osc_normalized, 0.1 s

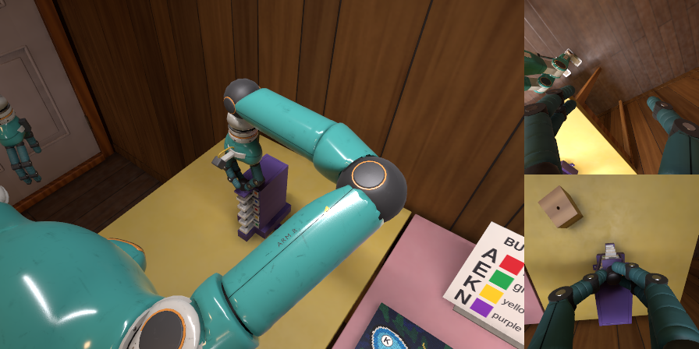R 450 -91 219, 0 4 -100, 17 98 4, 9, tips 0 -14 145, 12 8 146, -12 16 147. L 281 459 170, 3 -4 -100, 68 73 -1, 102, tips 0 60 146, 12 -59 147, -12 -59 147. Base. Camera -24 -402 832, 61 34 -72, 48 -88 0

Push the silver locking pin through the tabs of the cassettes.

[0.000, 0.000, -0.018, 0.000, 0.000, 0.000, 1.00, 0.000, 0.000, 0.000, 0.000, 0.000, 0.000, 0.000, 0.000, 0.000, 0.000, 0.000, 0.000, 0.000, 0.000, 0.000, -0.63, 0.000, 0.000, 0.000, 0.000, 0.000, 0.000, 0.000, 0.000, 0.000, 0.000, 0.000, 0.000]
